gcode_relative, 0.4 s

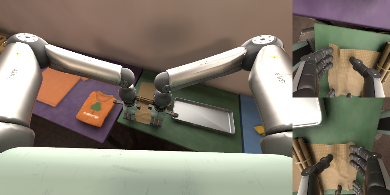R 371 -57 28, 0 1 -100, -96 27 0, 41, tips 0 -30 145, 23 29 146, 0 29 146, -23 29 146. L 400 92 19, 1 0 -100, 97 -26 1, 42, tips 0 31 145, 23 -29 147, 0 -29 147, -23 -29 147. Base. Camera 124 2 658, 53 1 -85, 3 -100 0

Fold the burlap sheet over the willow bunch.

T1 G91 G1 X-0.3 Y-0.1 Z-1.3 A-0.1 B0.1 C0.0 S42.1
T2 G91 G1 X-0.4 Y-0.1 Z0.1 A0.0 B0.0 C0.0 S42.5
